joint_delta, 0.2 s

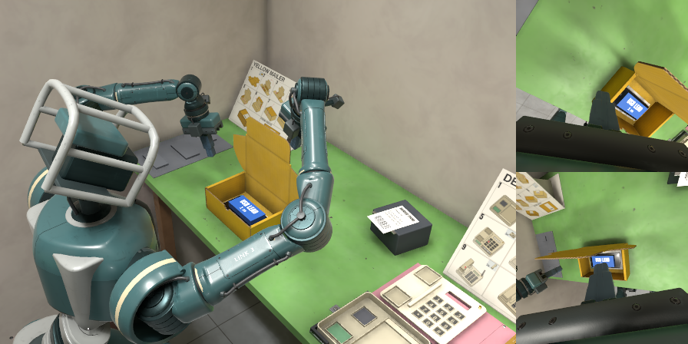R joints 116 25 -80 69 -68 91 -129, 535 -72 1122, 21 41 -89, 5 -91 -40, 0. L joints 118 54 -103 97 110 -84 69, 489 237 963, 15 -20 -97, 41 -88 24, 0. Torso joints 254. Base. Camera -250 -874 1816, 52 63 -57, 77 -64 0

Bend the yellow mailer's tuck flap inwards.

R498460505465495483505501 L468492527411542484341501 B500500500
